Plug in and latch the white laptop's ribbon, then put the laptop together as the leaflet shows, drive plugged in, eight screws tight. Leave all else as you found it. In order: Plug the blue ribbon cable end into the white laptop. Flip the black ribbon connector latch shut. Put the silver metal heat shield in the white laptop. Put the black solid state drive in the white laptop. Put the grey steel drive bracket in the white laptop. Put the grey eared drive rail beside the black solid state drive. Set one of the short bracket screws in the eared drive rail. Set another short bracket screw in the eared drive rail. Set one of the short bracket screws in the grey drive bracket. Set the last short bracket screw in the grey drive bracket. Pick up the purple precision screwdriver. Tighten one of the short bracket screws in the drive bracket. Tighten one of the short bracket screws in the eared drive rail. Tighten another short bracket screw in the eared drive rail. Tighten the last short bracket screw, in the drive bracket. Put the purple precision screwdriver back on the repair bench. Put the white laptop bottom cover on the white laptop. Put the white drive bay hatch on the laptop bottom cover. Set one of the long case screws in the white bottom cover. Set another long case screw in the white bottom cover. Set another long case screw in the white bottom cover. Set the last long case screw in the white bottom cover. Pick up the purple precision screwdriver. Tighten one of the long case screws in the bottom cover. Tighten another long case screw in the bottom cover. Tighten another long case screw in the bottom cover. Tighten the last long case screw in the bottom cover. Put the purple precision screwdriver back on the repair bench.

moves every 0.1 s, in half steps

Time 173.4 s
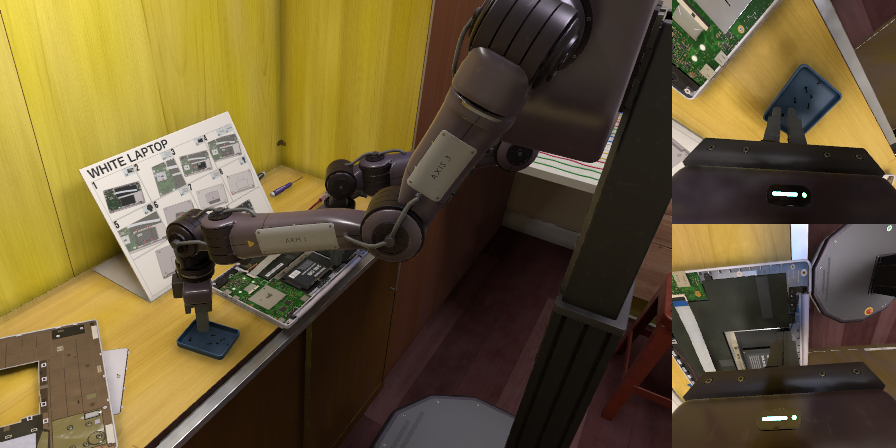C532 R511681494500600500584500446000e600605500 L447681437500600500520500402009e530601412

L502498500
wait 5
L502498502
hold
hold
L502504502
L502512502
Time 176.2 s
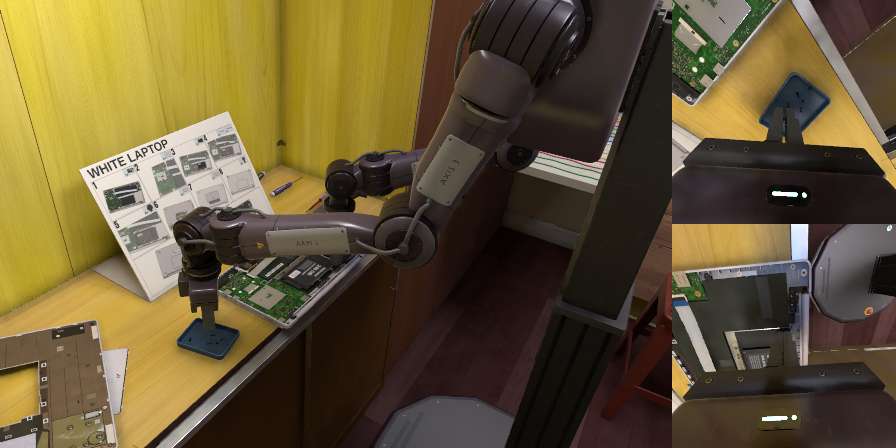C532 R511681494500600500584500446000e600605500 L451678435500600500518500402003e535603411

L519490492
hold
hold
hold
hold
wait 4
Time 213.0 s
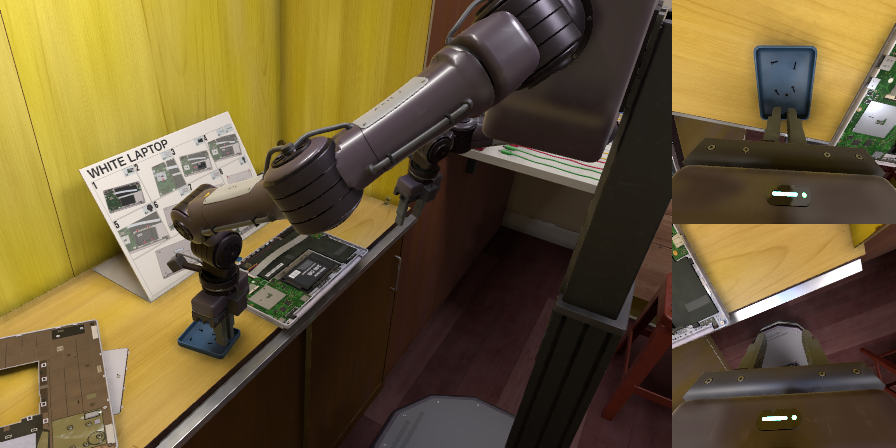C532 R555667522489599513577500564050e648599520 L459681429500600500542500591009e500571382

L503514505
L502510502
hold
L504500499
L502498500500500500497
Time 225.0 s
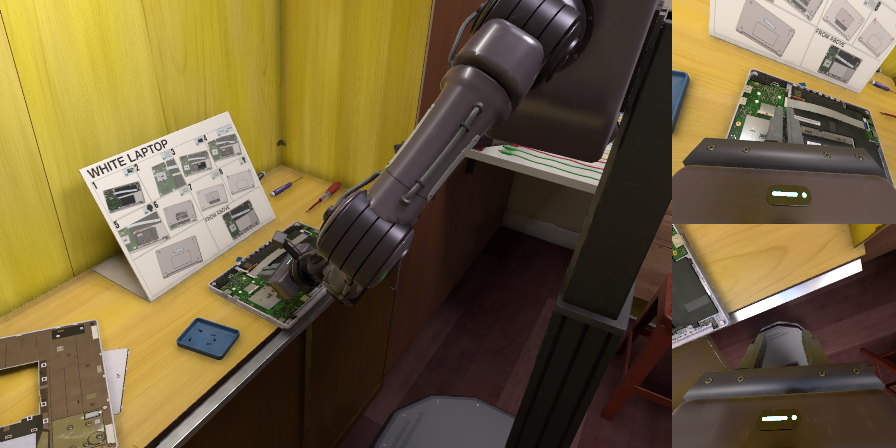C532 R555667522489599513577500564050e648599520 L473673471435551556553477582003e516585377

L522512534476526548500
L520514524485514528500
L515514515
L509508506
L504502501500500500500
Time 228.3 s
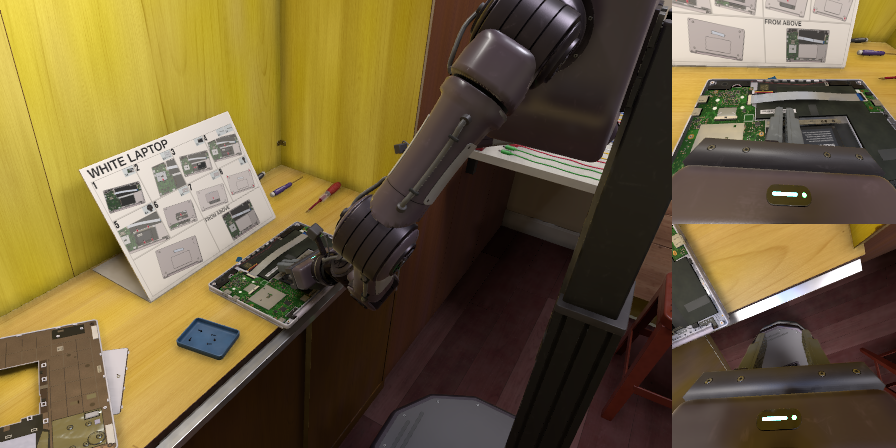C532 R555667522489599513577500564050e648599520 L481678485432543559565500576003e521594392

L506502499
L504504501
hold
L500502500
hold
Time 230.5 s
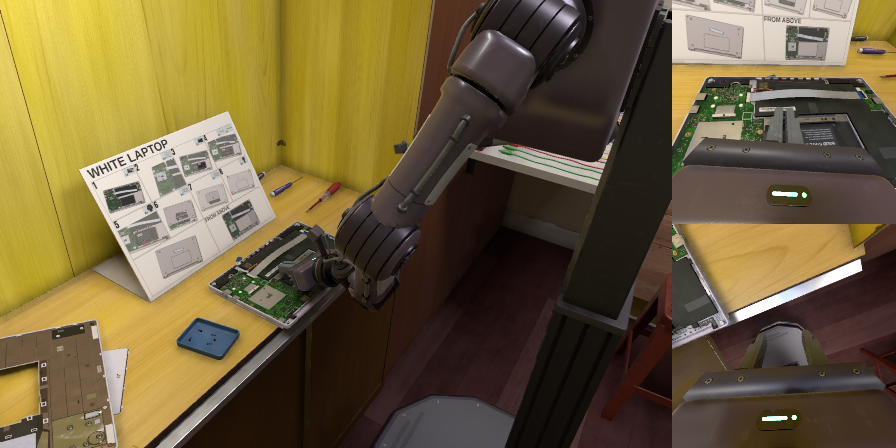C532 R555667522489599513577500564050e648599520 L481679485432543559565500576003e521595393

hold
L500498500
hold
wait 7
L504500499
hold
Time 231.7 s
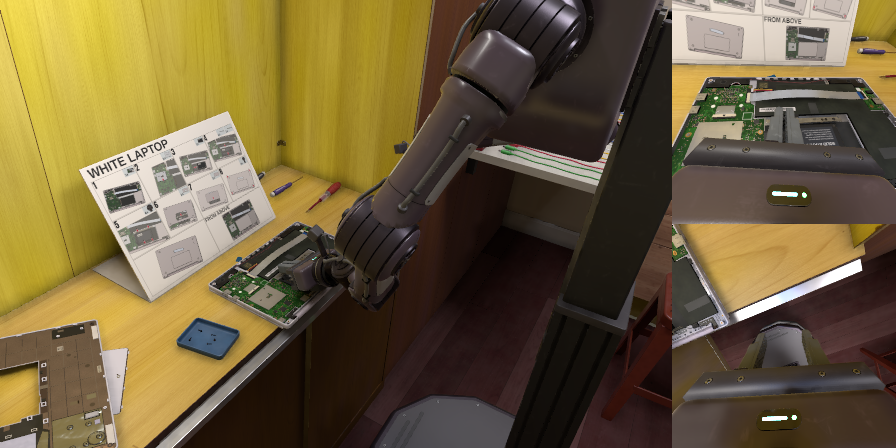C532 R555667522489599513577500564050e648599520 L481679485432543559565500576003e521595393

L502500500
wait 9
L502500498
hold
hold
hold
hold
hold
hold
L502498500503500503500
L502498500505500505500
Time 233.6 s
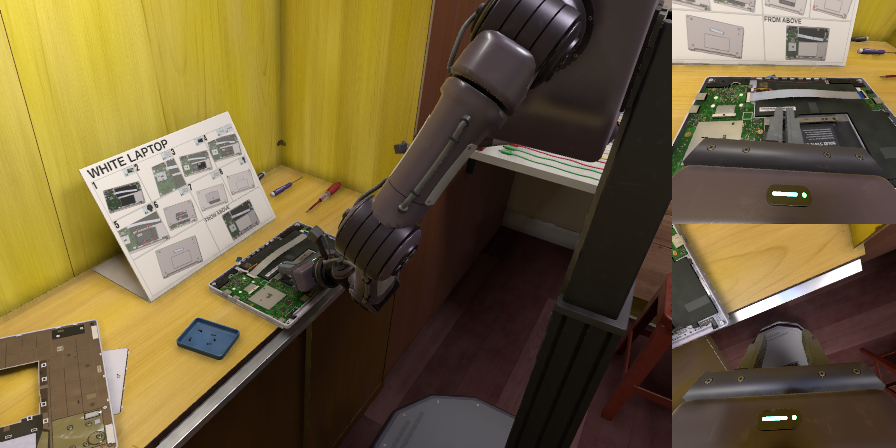C532 R555667522489599513577500564050e648599520 L481679485432543559565500576003e522595393

L504498499506500507500
L504496499506500507500
hold
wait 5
L500498500
hold
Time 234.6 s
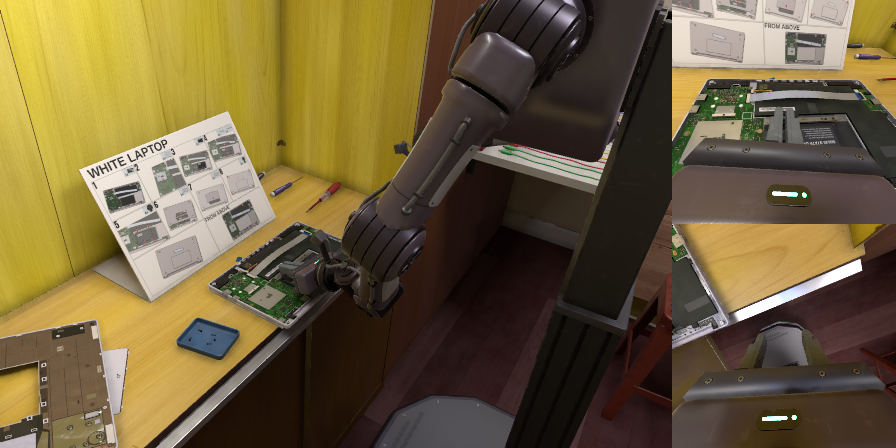C532 R555667522489599513577500564050e648599520 L481679485430537561565500576003e524597394

L500500500
hold
hold
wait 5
L502496498
hold
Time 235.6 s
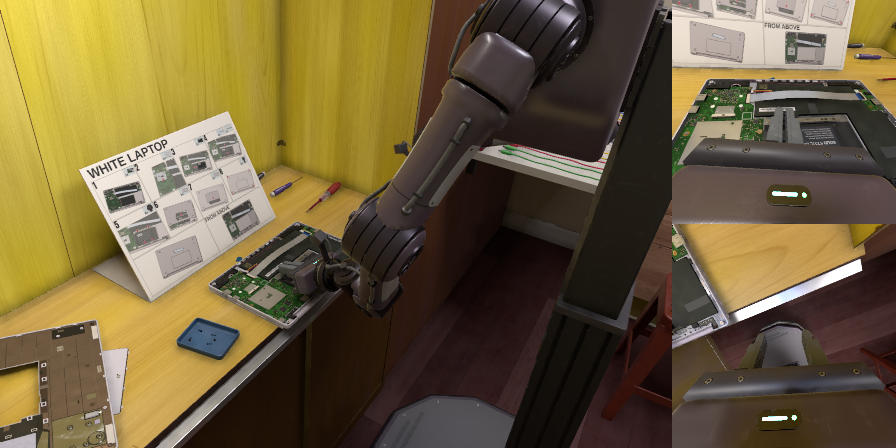C532 R555667522489599513577500564050e648599520 L481679485430537561565500576003e524597394

hold
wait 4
L500496500
L500490500
L502478500
L502466498
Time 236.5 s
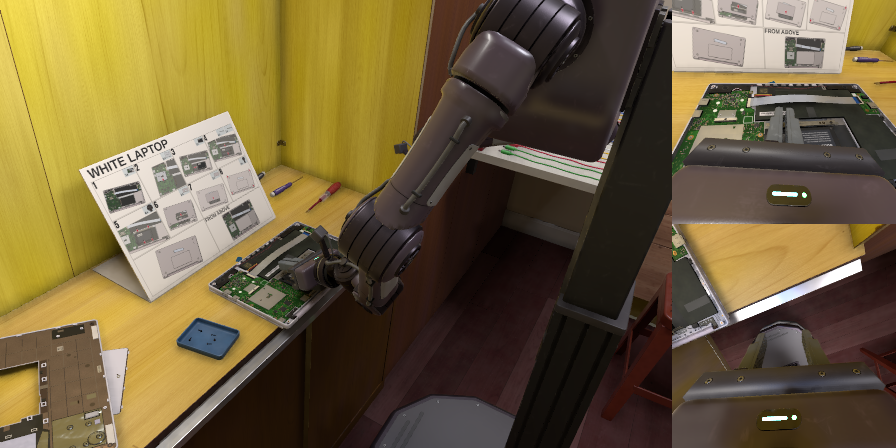C532 R555667522489599513577500564050e648599520 L481676485430537561565500576003e523596393

L502464498
L500474500
L500498500
L500522498
L502530500
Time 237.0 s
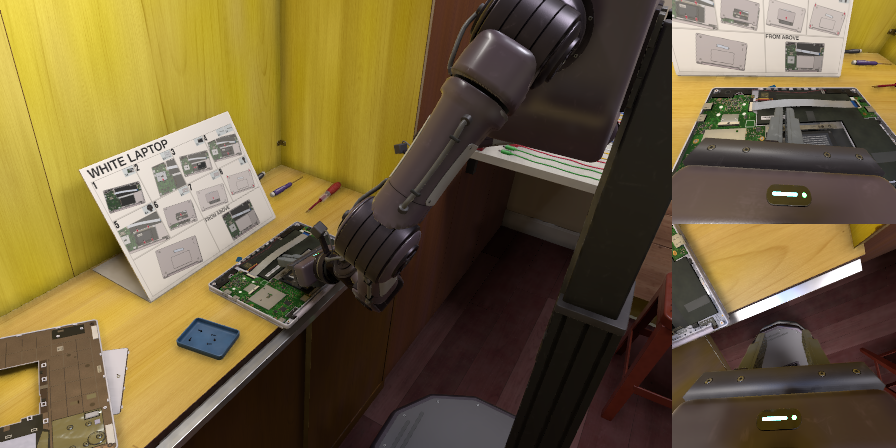C532 R555667522489599513577500564050e648599520 L481675485430537561565500576003e521595391

L502526500
L502514498
hold
hold
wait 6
L502502500
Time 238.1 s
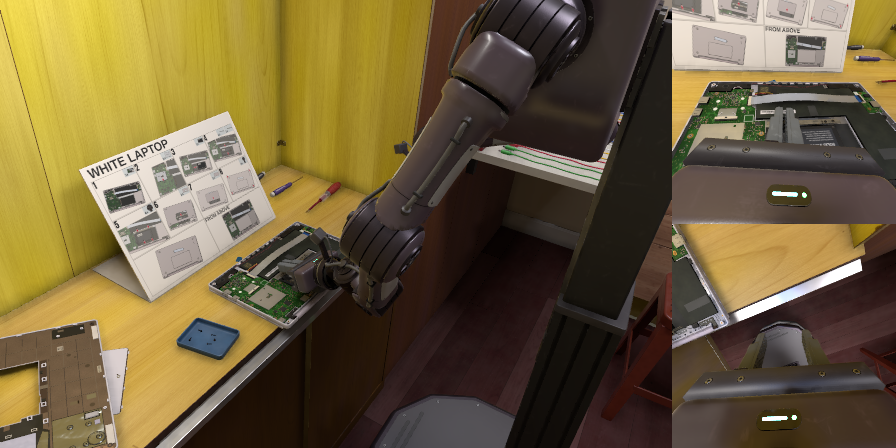C532 R555667522489599513577500564050e648599520 L481678485430537561565500576003e523596393

L504504501
L504504501
hold
L502500500
L502500500
hold
L500500500
hold
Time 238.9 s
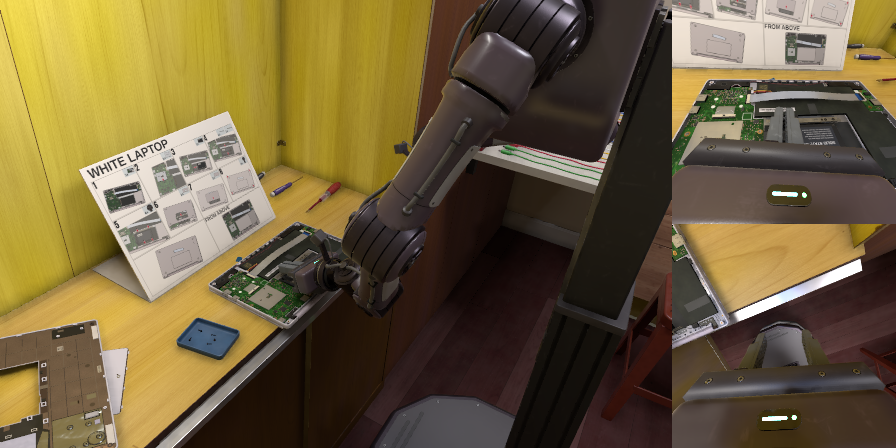C532 R555667522489599513577500564050e648599520 L481679485430537561565500576003e524597394

L502500500
hold
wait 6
L502498498500500500505
hold
hold
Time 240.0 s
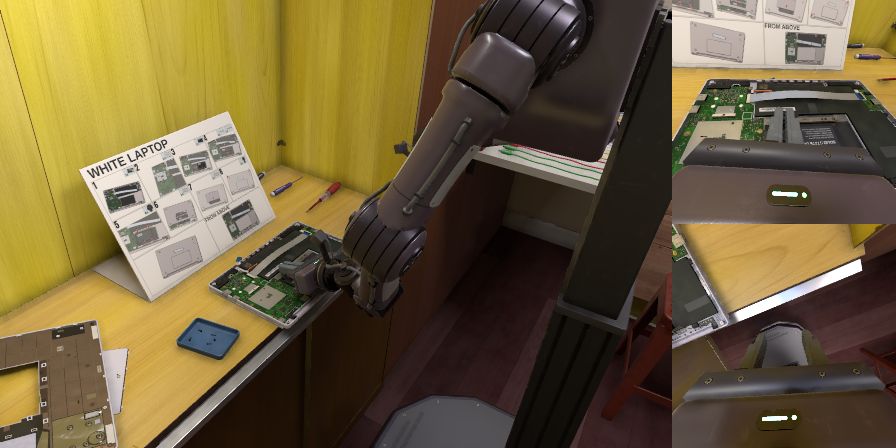C532 R555667522489599513577500564050e648599520 L481679485430537561565500576004e524597394

hold
L500498500
hold
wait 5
L500492500500500498500
L498486500496500493500
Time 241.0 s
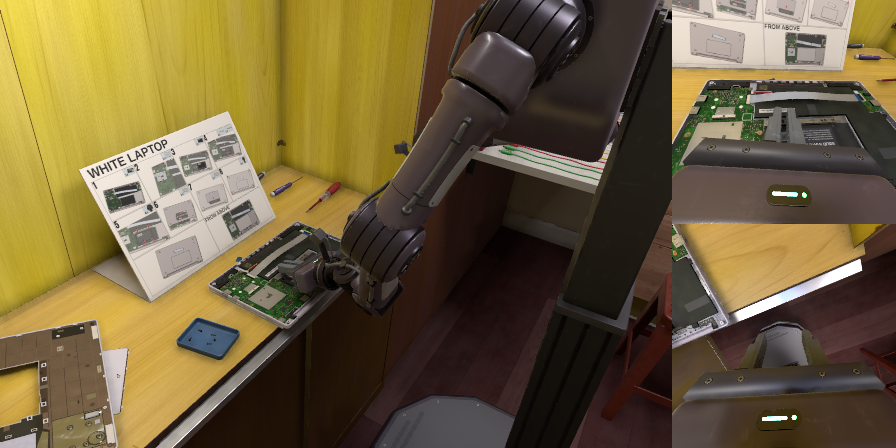C532 R555667522489599513577500564050e648599520 L481678485430539560565500576007e523597394

L498488500488498484500
L498494502482498475500
L498498502480498472500
L498502500479498470500
L500502500479498470500
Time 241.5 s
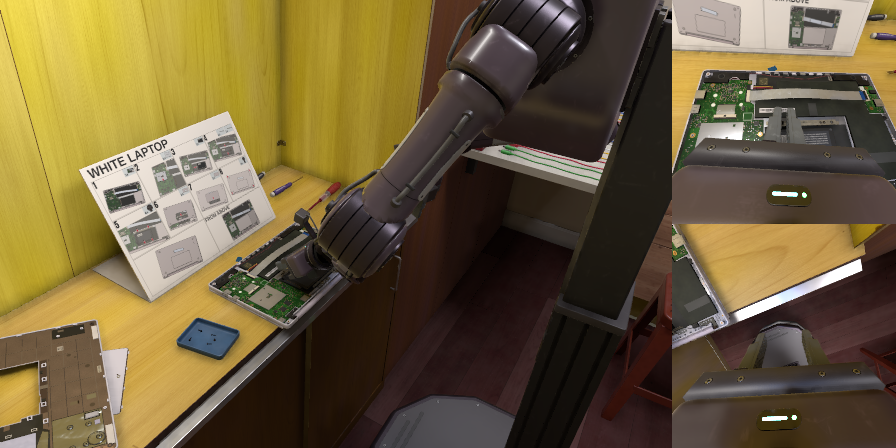C532 R555667522489599513577500564050e648599520 L480678486440561552564497577007e516590388

L500500500477498470500
L502502500477496468500
L502502500477496468500
L504500499477498468500
L503502497477496470500
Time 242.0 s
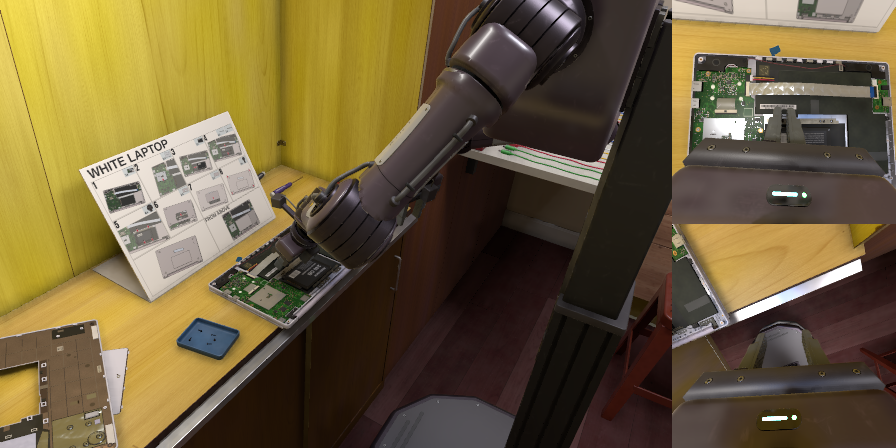C532 R555667522489599513577500564050e648599520 L480678486462587532560496580007e512587389

L503502497475496470500
L503502497475496469500
L503500497475496469500
L504500499477496470500
L504500499480498476500
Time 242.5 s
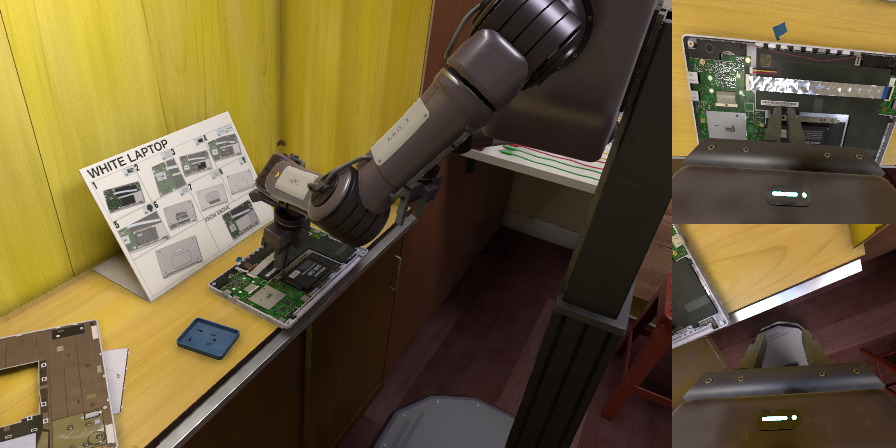C532 R555667522489599513577500564050e648599520 L480679486485598513555498583007e512590404

L503500497484498481500
L502504500487498486500
L502506500492500491500
hold
hold
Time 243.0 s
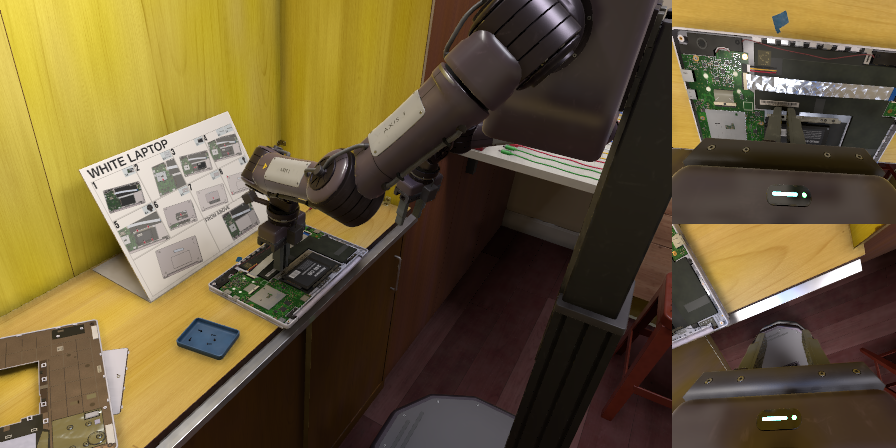C532 R555667522489599513577500564050e649599520 L480680486496600503555500584007e511589415

L502500498
L502500498
hold
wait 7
L500502500
L500506498
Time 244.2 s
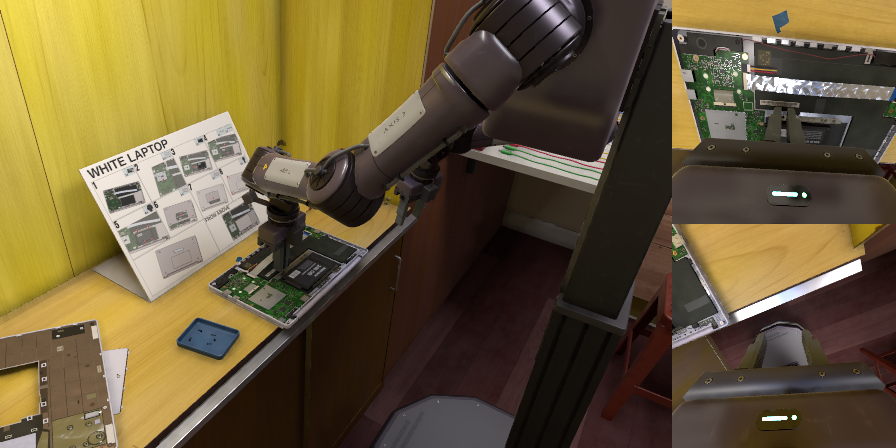C532 R555667522489599513577500564050e648599520 L480680486496600503555500584007e511589415

L502506498
L502504500
L502502500
hold
L502500498
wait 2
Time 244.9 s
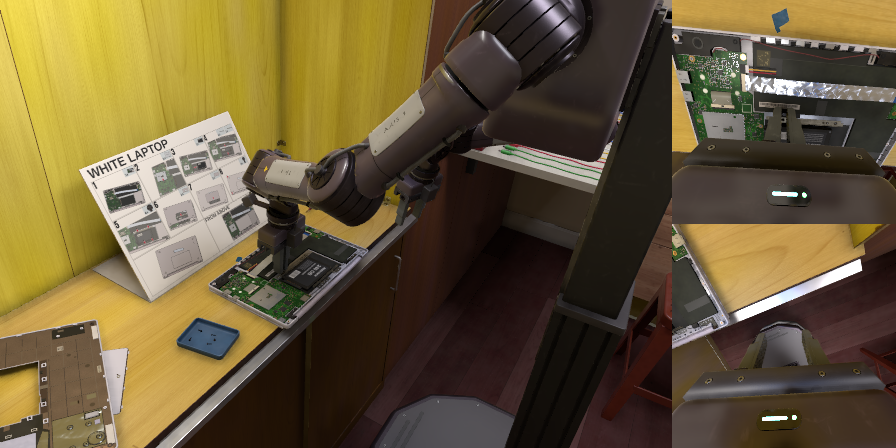C532 R555667522489599513577500564050e649599520 L480682486496600503555500584007e511589416

hold
hold
hold
hold
L502498498500500500497
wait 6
L502498500500500500508
hold
hold
hold
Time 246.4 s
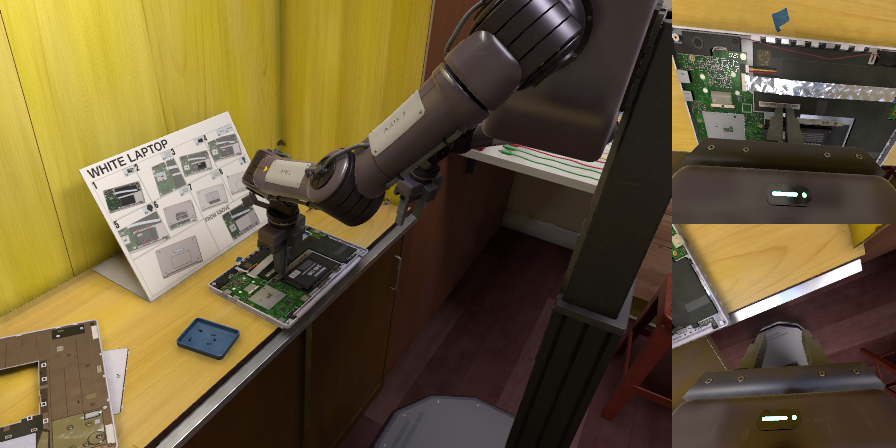C532 R555667522489599513577500564050e648599520 L480682486496600503555500584003e511589416

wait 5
L500498500
L498496500
L498492500
L500490500
L502484498
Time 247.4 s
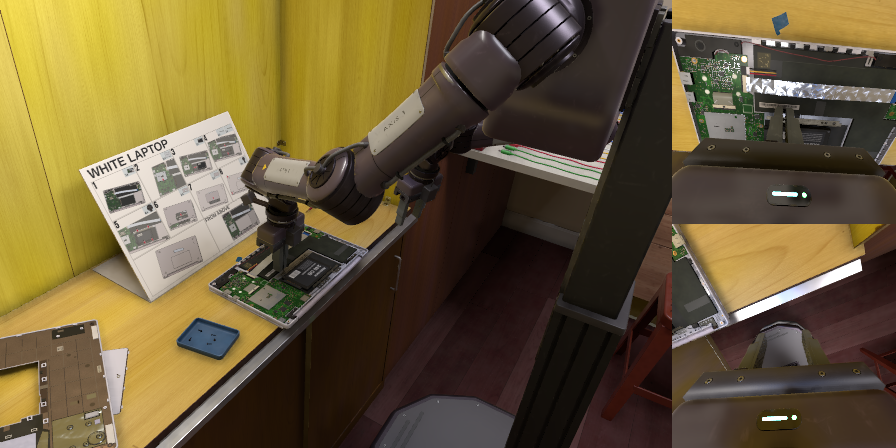C532 R555667522489599513577500564050e649599520 L479681486496600503555500584003e511589416

L502480498500500502500
L502484500504500507500
L504490499509500512500
L506492499515500521500
L508492498518500527500
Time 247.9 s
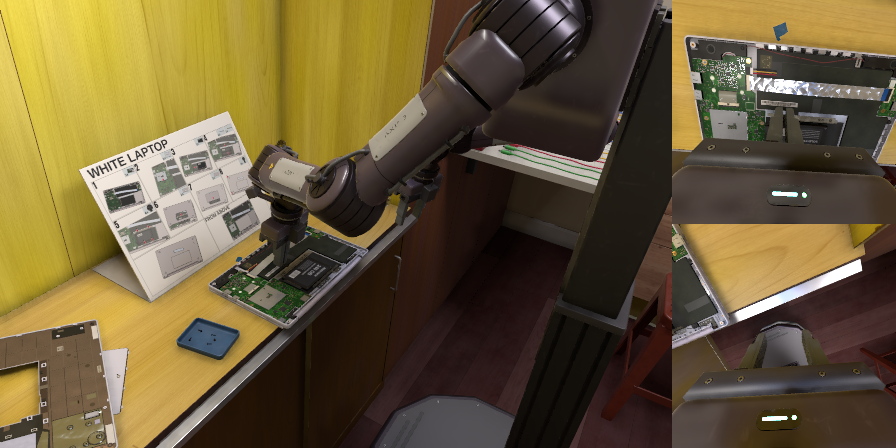C532 R555667522489599513577500564050e649599520 L480677486486599509555500584003e512590407

L510492498519500531500
L510492500521500530500
L510492500521500530500
L508492500521500530500
L510490500521500530500
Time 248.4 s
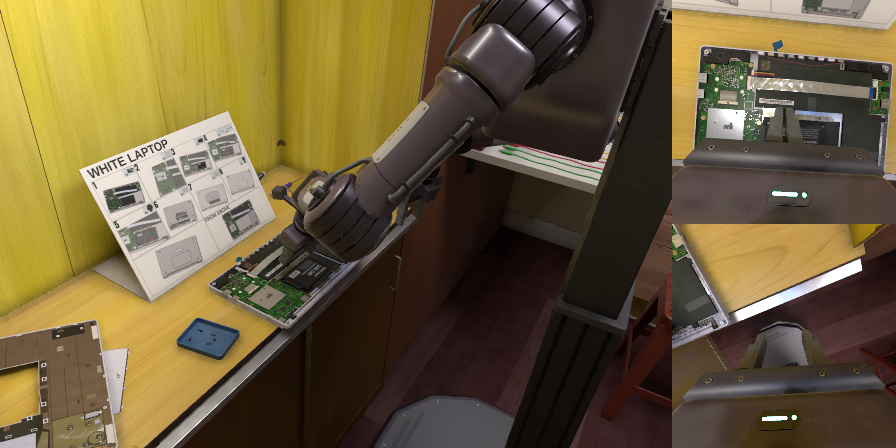C532 R555667522489599513577500564050e648599520 L482676486462589524555500584003e511587391

L510490500519500531500
L508488500519500531500
L508488498521498530500
L508488498521498530500
L508488498518500529500
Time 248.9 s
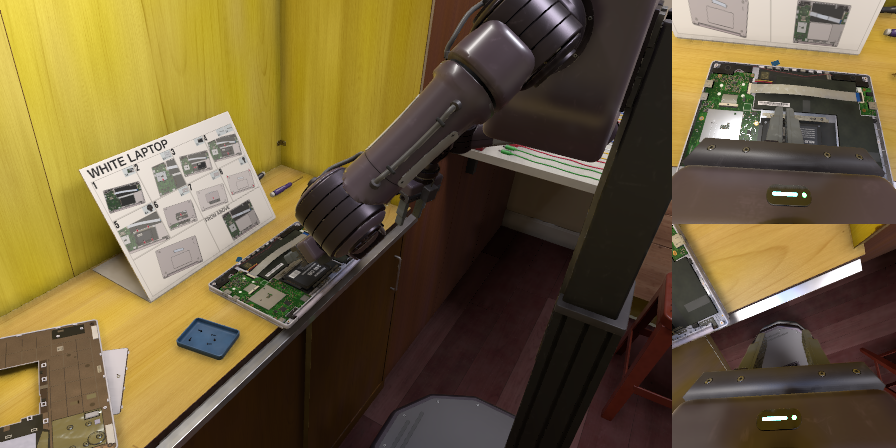C532 R555667522489599513577500564050e648599520 L485673486438567540554500584003e509585392

L506488499515500521500
L505492497509498514500
L503496497506498509500
L502498500503500503500
hold
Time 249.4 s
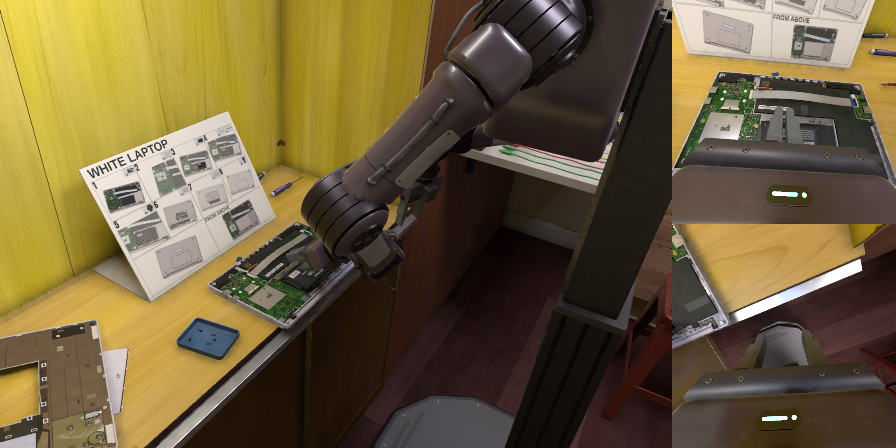C532 R555667522489599513577500564050e648599520 L486672485430556545554500584003e510587395

hold
hold
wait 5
L503502505
L503506512
L504516518497500497500
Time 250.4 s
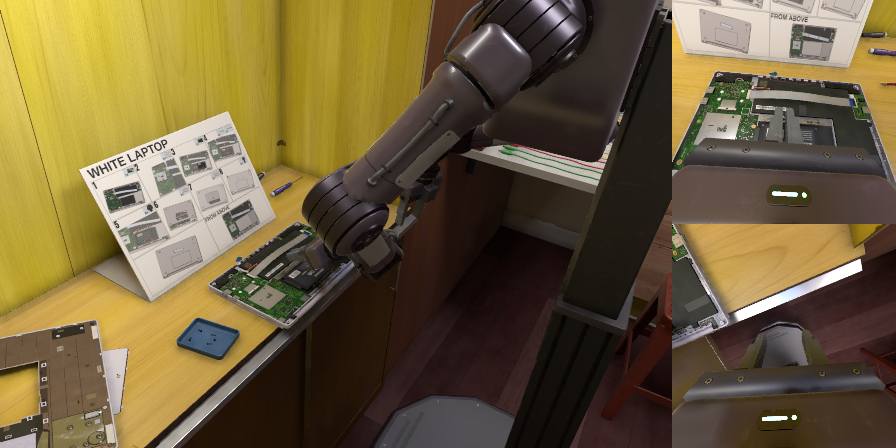C532 R555667522489599513577500564050e648599520 L486672487430556545554500584003e511588397

L504522518497500495500
L503520516
L502514510
L503506503
hold
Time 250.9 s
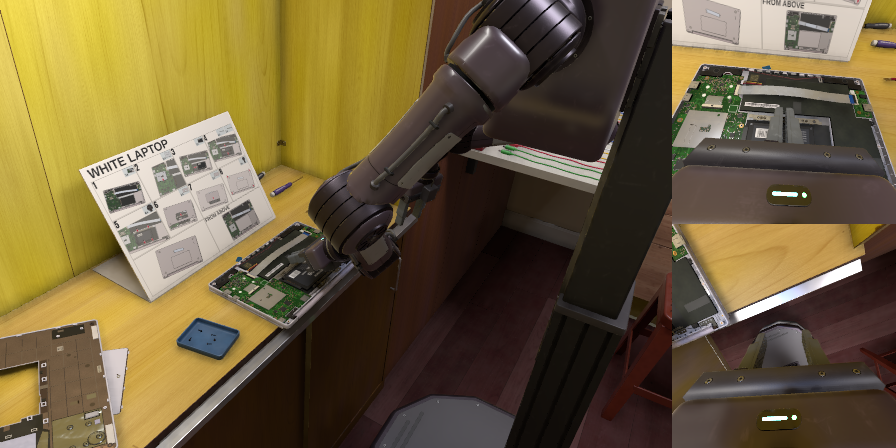C532 R555667522489599513577500564050e648599520 L486677490432558544554500584003e513590400

hold
hold
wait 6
L492500491
L484502481
L479502476
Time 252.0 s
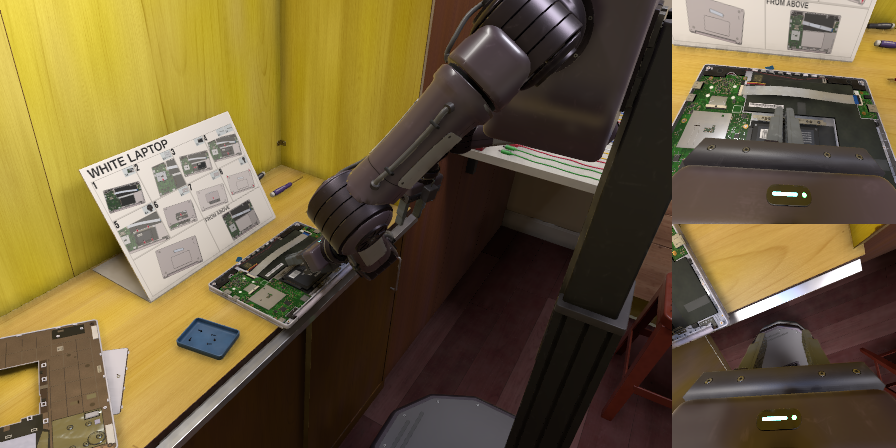C532 R555667522489599513577500564050e648599520 L484677488432558544554500584003e512590399

L479502478
L484506483
L494508491
hold
hold
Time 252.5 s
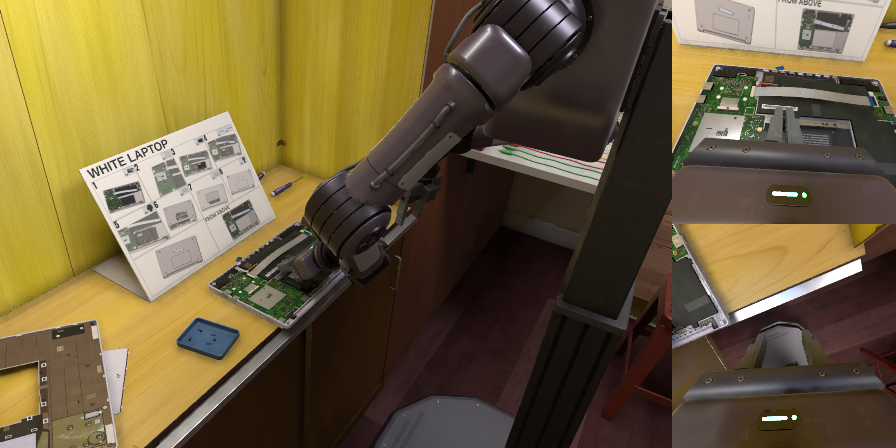C532 R555667522489599513577500564050e648599520 L481679485432558544554500584003e512589396

hold
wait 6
L500500500
L500502500
hold
hold
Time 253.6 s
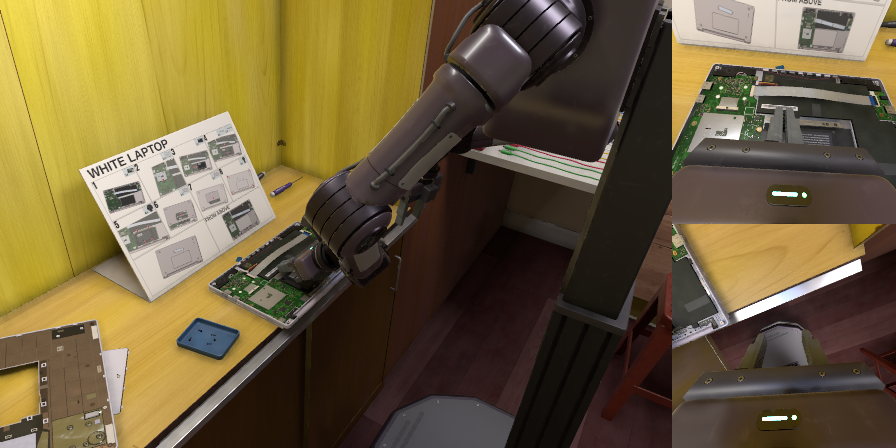C532 R555667522489599513577500564050e648599520 L481679485432558544554500584003e512589397

L502500500
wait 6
L503498497
hold
hold
L500500500
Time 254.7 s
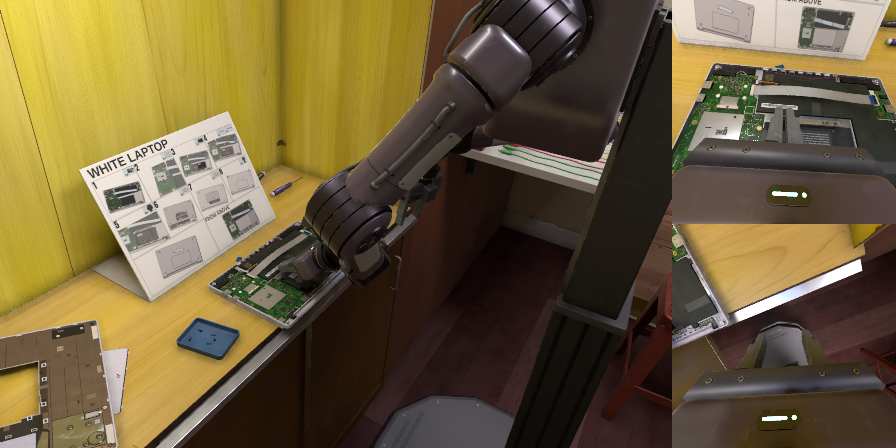C532 R555667522489599513577500564050e648599520 L481679485432558544554500584003e512589397

hold
hold
hold
hold
hold
hold
hold
hold
L502500500
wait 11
L500496498
hold
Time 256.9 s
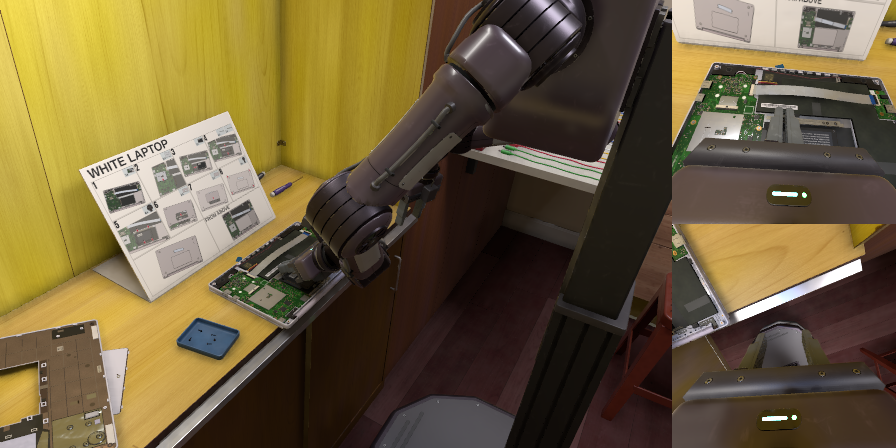C532 R555667522489599513577500564050e648599520 L481680485432558544554500584003e512589397

L502496500
L502496500
hold
hold
hold
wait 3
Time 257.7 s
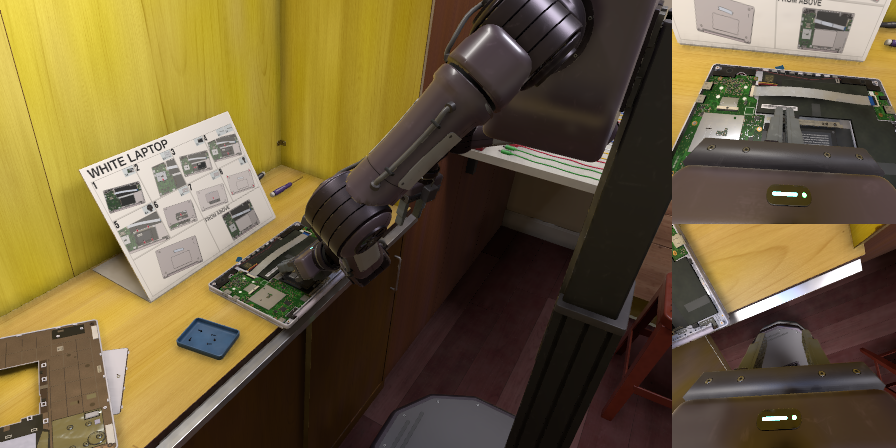C532 R555667522489599513577500564050e648599520 L481679485432558544554500584003e512589397

L508492507500504500500
L514486516500508500500
L517488521500516500500
L519494523500522500500
L517496521500516500500
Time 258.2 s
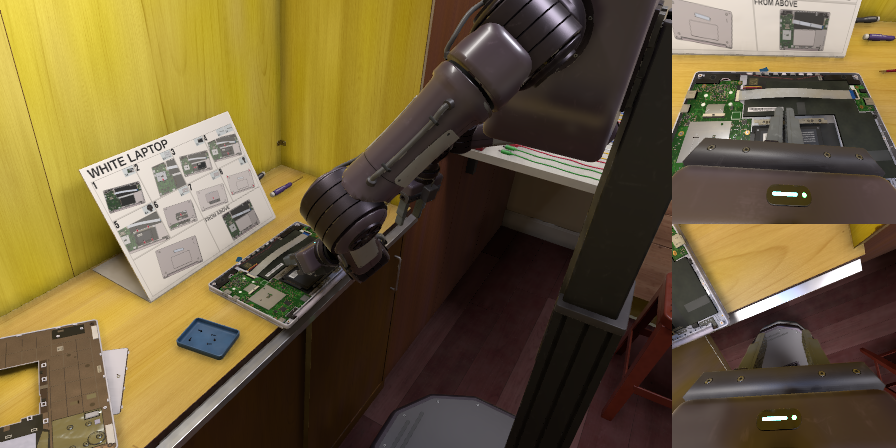C532 R555667522489599513577500564050e648599520 L484677490438558552564500576003e510587396

L516496519
L511496514
hold
L502498500
hold
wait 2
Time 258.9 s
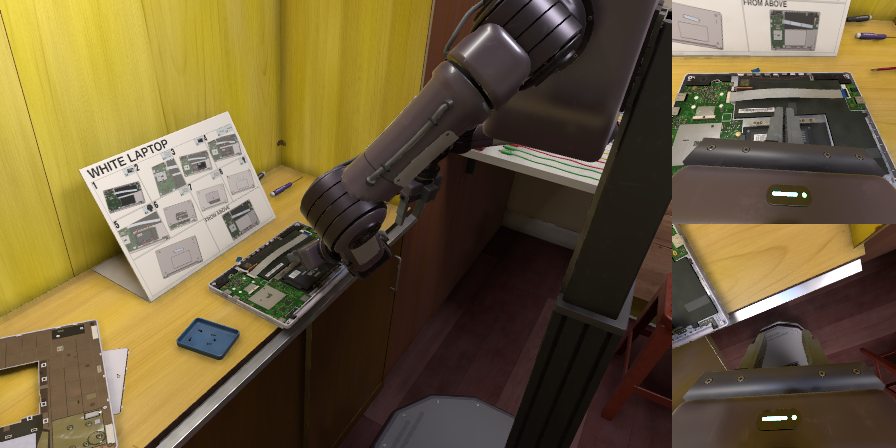C532 R555667522489599513577500564050e648599520 L486677492439559553565500576003e510588398

hold
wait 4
L508500510
L515502523
L519504531
L518504529
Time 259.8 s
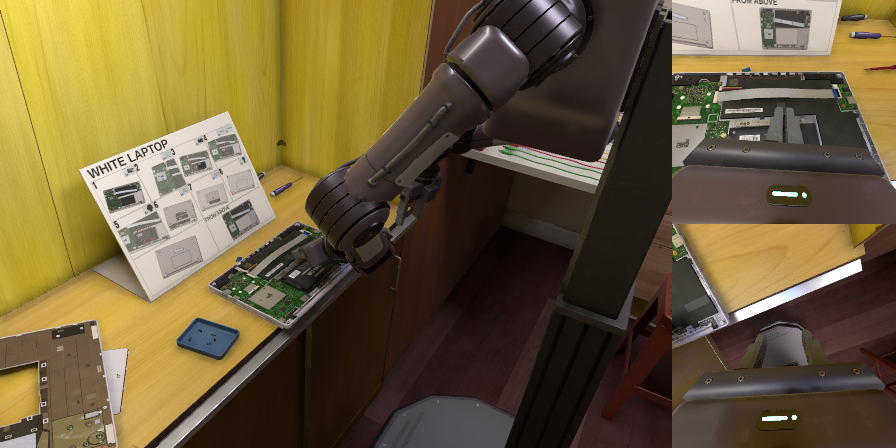C532 R555667522489599513577500564050e648599520 L489678497439558553565500576003e511589401

L514506519
L508508509
L502504502
hold
hold
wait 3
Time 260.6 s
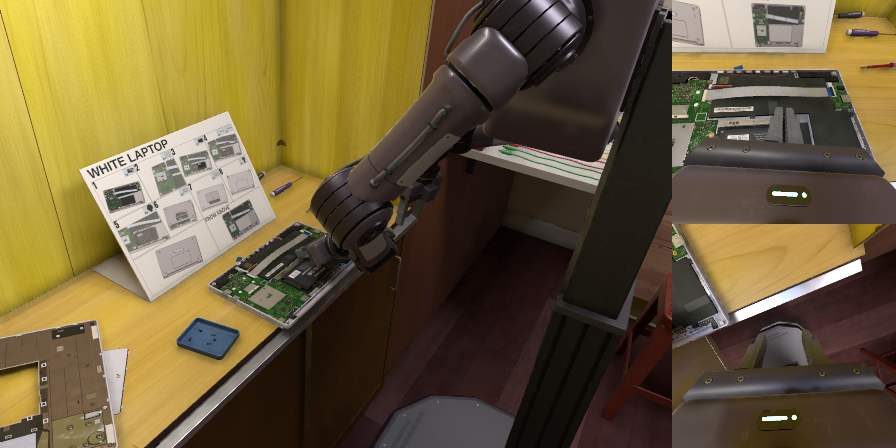C532 R555667522489599513577500564050e648599520 L490679499439559553565500576003e513591404

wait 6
L502500500
hold
L502500500
hold
L502502500
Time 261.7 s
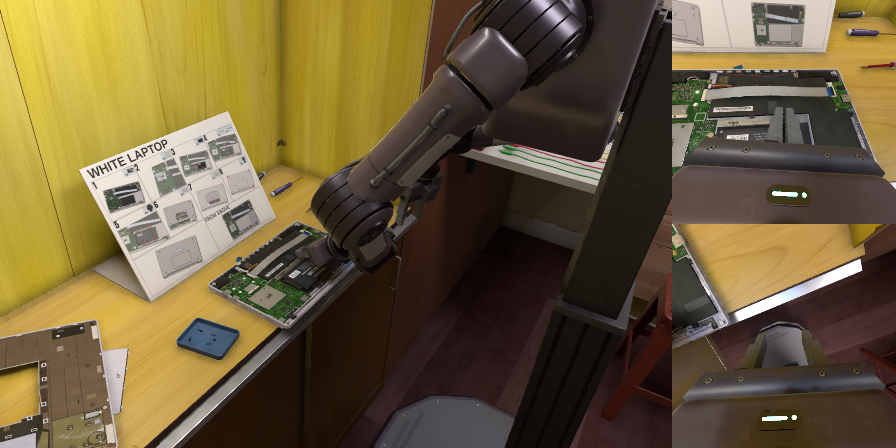C532 R555667522489599513577500564050e648599520 L490679499439559553565500576003e513591404

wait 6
L502500498
hold
hold
hold
hold
hold
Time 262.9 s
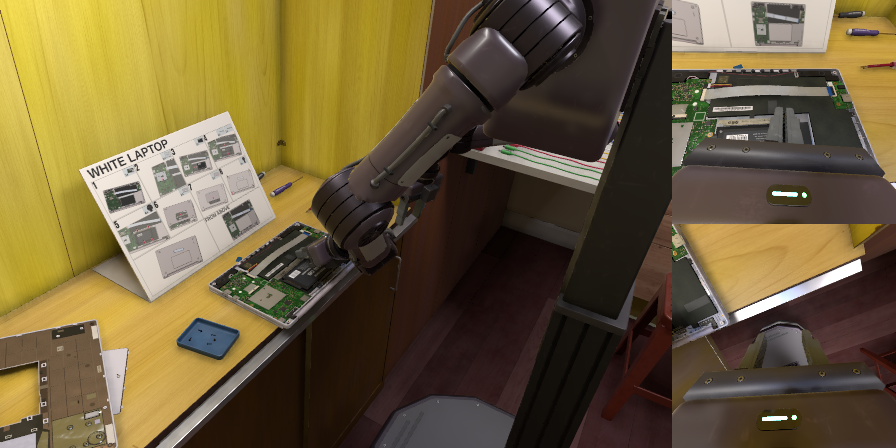C532 R555667522489599513577500564050e648599520 L490680499438558553565500576003e513591404

hold
hold
hold
L502498500500500500510
L502498500500500500506
hold
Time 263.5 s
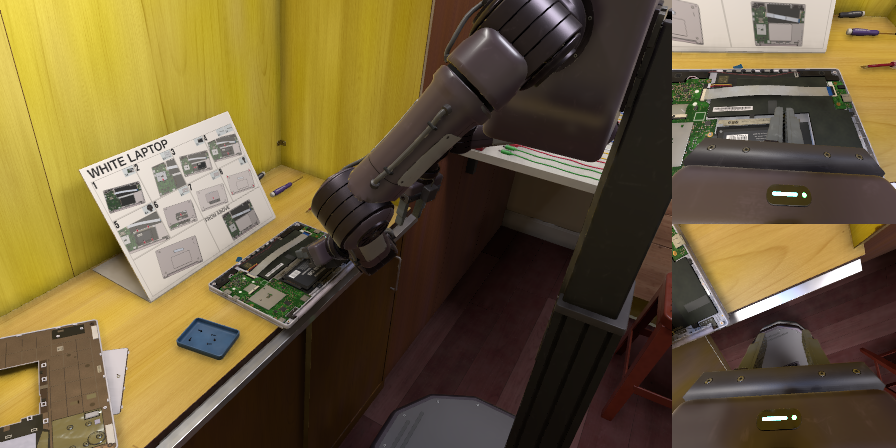C532 R555667522489599513577500564050e648599520 L490680499438558553565500576003e513591404

hold
hold
hold
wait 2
L505486495
L508474490
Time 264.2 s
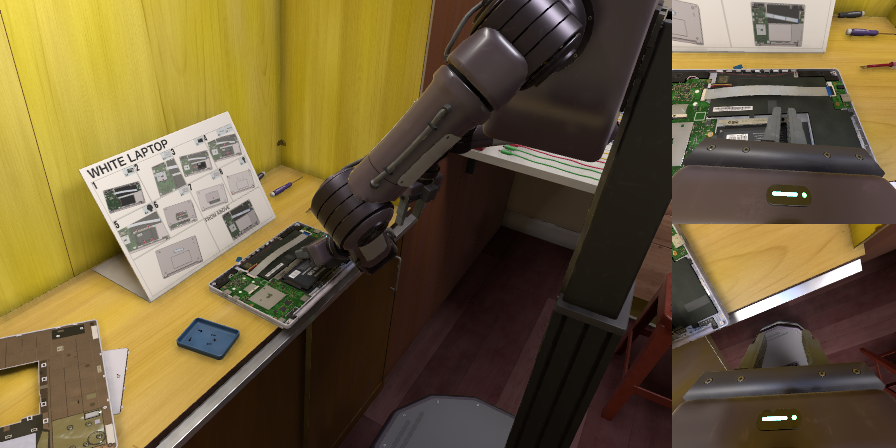C532 R555667522489599513577500564050e648599520 L490679499439558553565500576009e513591404

L508472490
L506478491
L505488495
hold
hold
hold
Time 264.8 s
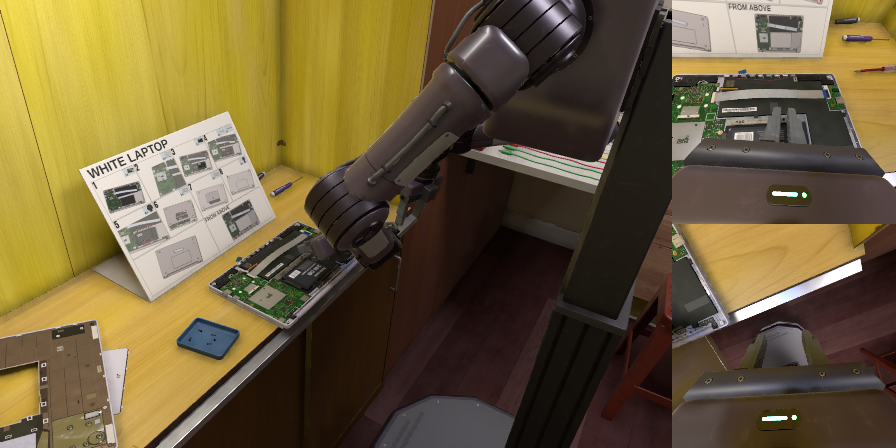C532 R555667522489599513577500564050e648599520 L492674498439558553565500576009e511589401

hold
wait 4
L499484494
L495472485498500498500
L479472459496498489500
L466480436492494479500
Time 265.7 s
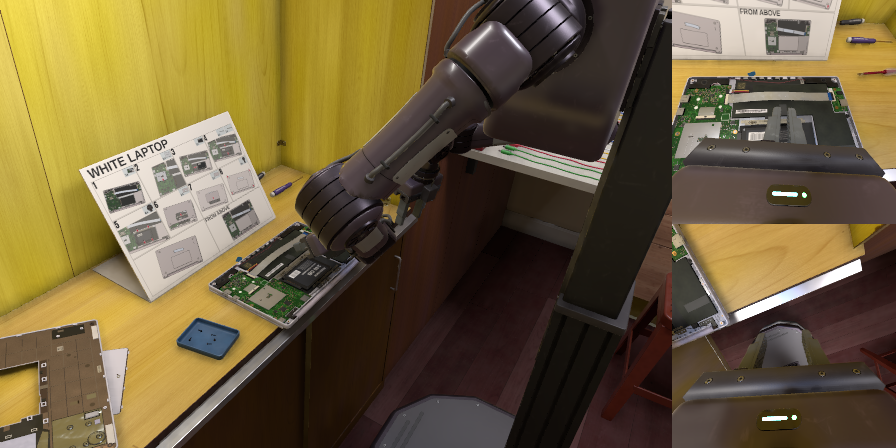C532 R555667522489599513577500564050e648599520 L489670492441563551564498577009e508586395

L456488419488492472500
L457494415487490468500
L460496417485488466500e487450439
L465496422482488465500
L466494426482488465500
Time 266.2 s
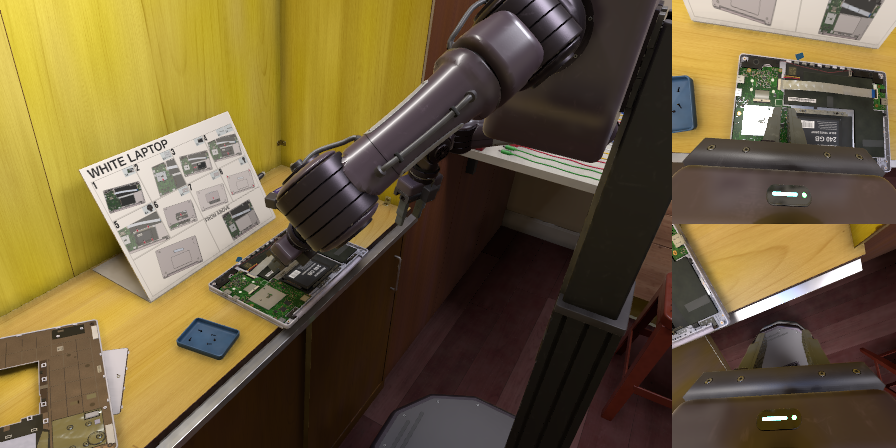C532 R555667522489599513577500564050e648599520 L477668470460584535554491584009e504572377

L466496426481488467500
L466496426481486467500
L468496425479484468500
L465494422477484468500
L463492420479486468500
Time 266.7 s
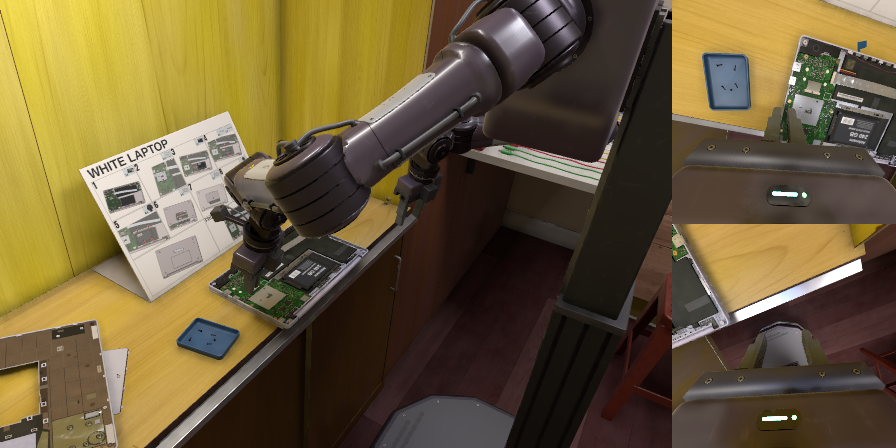C532 R555667522489599513577500564050e648599520 L467667449484598514540494591009e502567374

L462492418480486472500
L464492420480488476500
L470492435486492483500
L475492452492494490500
L485496466
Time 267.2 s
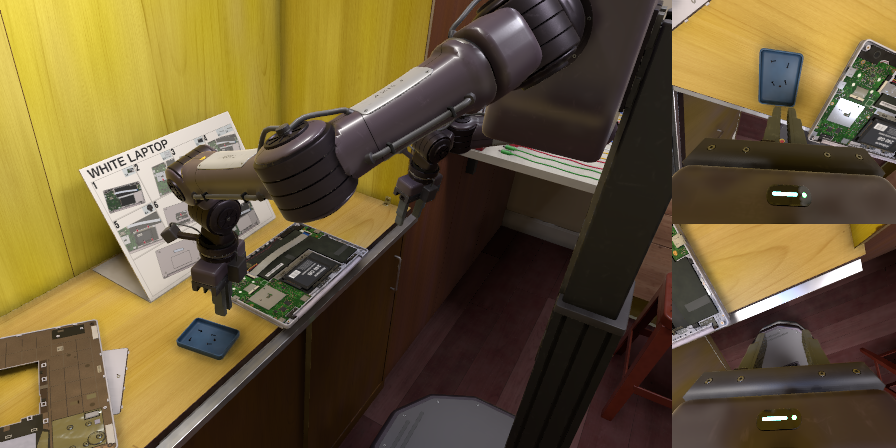C532 R555667522489599513577500564050e648599520 L458665431500600501531499595009e499564377

L491496477
L496498489
hold
hold
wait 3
L504498501
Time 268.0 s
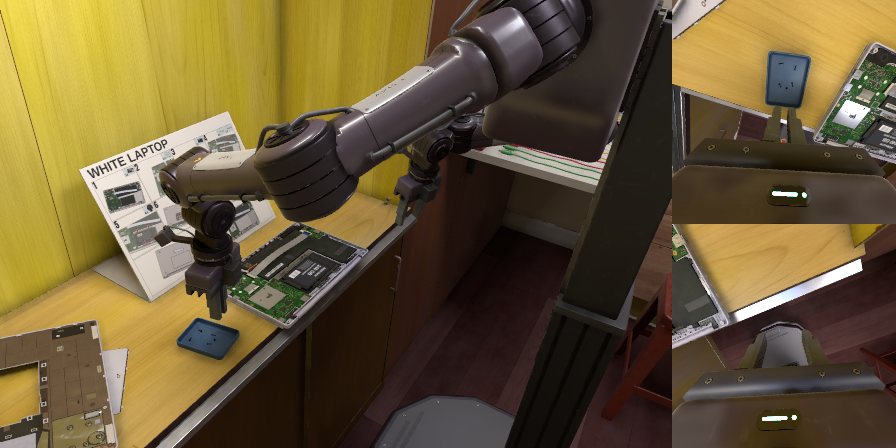C532 R555667522489599513577500564050e648599520 L457665429500600500531500595009e499563377

hold
hold
hold
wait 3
L494510499498492500500
L483524497498482500500
